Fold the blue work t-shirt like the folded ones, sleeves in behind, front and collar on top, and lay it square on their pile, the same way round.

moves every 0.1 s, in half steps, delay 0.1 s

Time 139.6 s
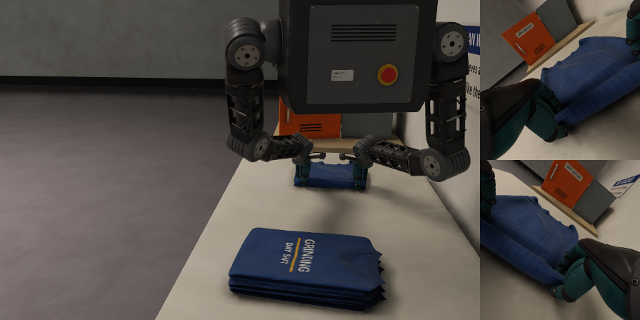C515 R611646691503599515518485597021t515528624i521563625m504565625r487566621e641590576 L562647700502599514482515403019t515468623i521435625m504433624r487436622e506580597

R501508501t503526491i500489496m500495498r500496500 L499508499t502479491i500512496m500506498r500502500
Rt503523491i500488496 L499508499t502484493i500511496
R501508499t503521491i499488496m500494499 L499508499i499512496m500505499r500502500
R501508499i499487496r500498500 Lt502484493m500506499r500502500
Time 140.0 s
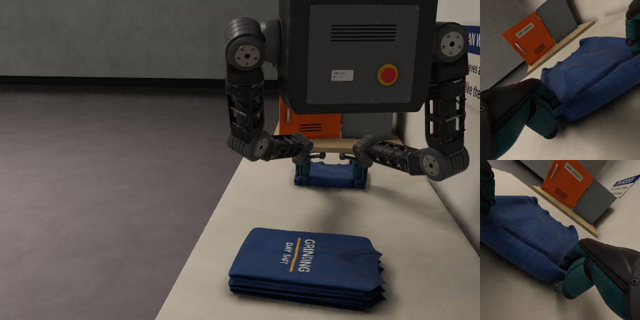C515 R611646692503599515517485597007t516539622i521560624m504563624r487561622e641590577 L562647701502599515482515403005t516457620i521439624m504437623r487437622e506580597

R503508500t502521491 L497508500t502483493i499513496r500502500
R503508500i500486495m501493498r500497500 Lr500502500
Rt503522490 L497510500t502482492i500514496m501506498r500503500
R501506499i500486495r500497500 L499510499
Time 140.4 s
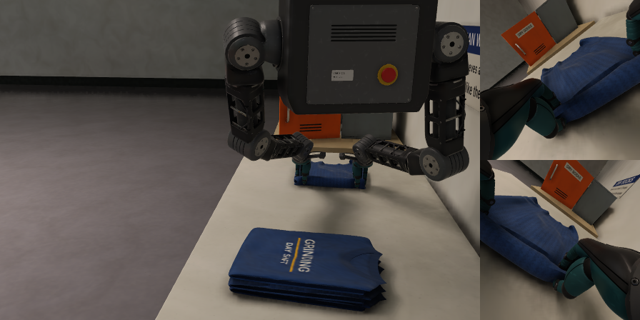C515 R611646692503599515517485597006t516539622i520560624m504562624r487560622e641590578 L562647701502599515481515403004t516457621i520439624m504438624r487439622e507580598

R501506499 L499508499m500506498
R501508499m500493498 Lt502481491i499514495m500507498
Rt502523490i499486495 Lr500502499
hold
R500506497i499486495 Lt502480491i500515495
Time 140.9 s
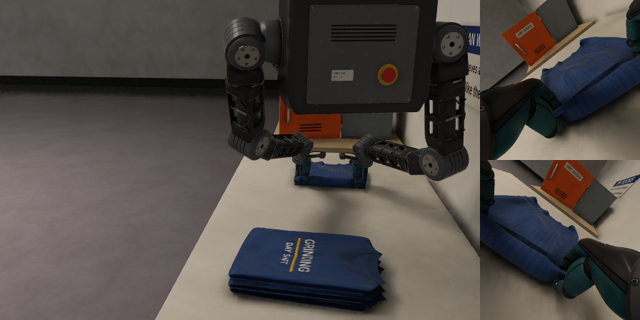C515 R611646693503599515517485597006t516539623i521559625m504561624r487558622e641590578 L563647702502599514482515403004t516458621i520440625m504439624r487441622e507580598

Rt502524489i499485495m500493498r501498499 L496508496
Lr500502500
Ri499485494r500497499 Lm500507498
Rt502525489m500492498 L499508496t502479490
Lr501503500
Ri498485494m500492497 Li498516494
hold
Ri499484494r501497500 Lm501507497
Lr500502499
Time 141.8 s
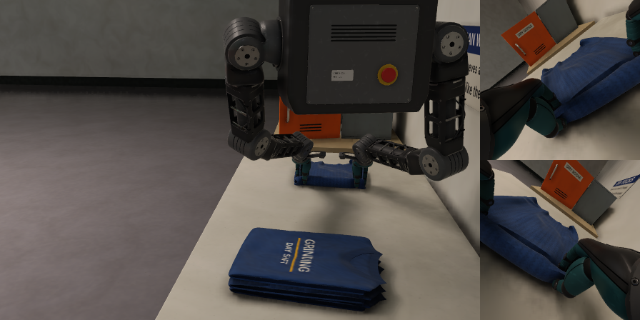C515 R611646693503599515517485597006t516539623i521559625m504560625r487557622e641590578 L563646702502599514481515403004t516458622i520440625m504439624r488442623e507580598

hold
Rt502526488
R501508496
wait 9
R501498499494500500500 L497498497496500501500
R503488500493500501500 L497488500493500501500e490492516
R503478503490500501500m501492497 L499478504490498501500e484486524
R501470507490500501500 L500470508490498501500e489484525
